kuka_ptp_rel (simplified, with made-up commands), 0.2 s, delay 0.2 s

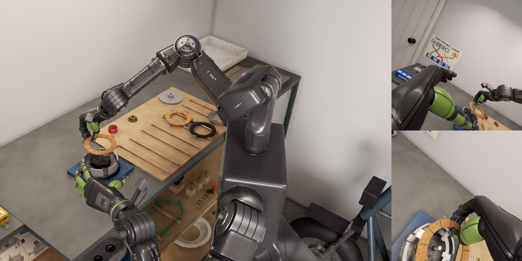R joints -54 143 45 101 73 -61 95, 567 -249 133, 3 -1 -100, 89 -46 3, 9, tips 15 34 124, 23 57 125, 6 58 125, -10 42 56, -22 42 51. L joints 23 46 -3 140 65 -50 80, 409 109 303, 16 -96 -24, -97 -10 -23, 96, tips 15 12 123, 21 -106 124, 4 -106 125, -13 -107 122, -28 -104 102. Torso joints 381. Base. Camera 135 987 1107, 4 -81 -58, -99 -11 9

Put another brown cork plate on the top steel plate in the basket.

R: PTP_REL {A1 -0.08, A2 0.05, A3 -0.04, A4 -0.05, A5 -0.03, A6 0.06, A7 0.04}
R: GRIP(0.0)
L: PTP_REL {A1 0.03, A2 -0.02, A3 -0.06, A4 -0.09, A5 0.01, A6 0.03, A7 -0.06}
